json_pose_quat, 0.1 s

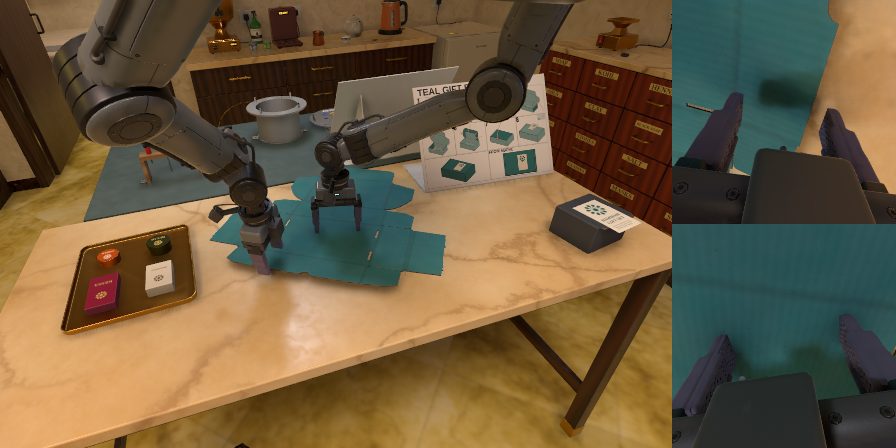R 420 -84 815, 0 0 -100, -66 -75 0, 94. L 422 124 836, 9 -15 -98, -50 85 -17, 70. Base. Camera -209 485 1402, 61 -55 -57, -69 -72 -4
{"right": {"position": [0.420, -0.084, 0.815], "rotation": [0.000, 0.936, -0.353, 0.001], "gripper": 0.094}, "left": {"position": [0.422, 0.124, 0.836], "rotation": [0.023, -0.261, 0.961, -0.085], "gripper": 0.070}, "base": [0.000, 0.000, 0.000]}

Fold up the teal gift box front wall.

{"right": {"position": [0.415, -0.086, 0.805], "rotation": [0.001, 0.935, -0.354, 0.001]}, "left": {"position": [0.421, 0.123, 0.835]}}
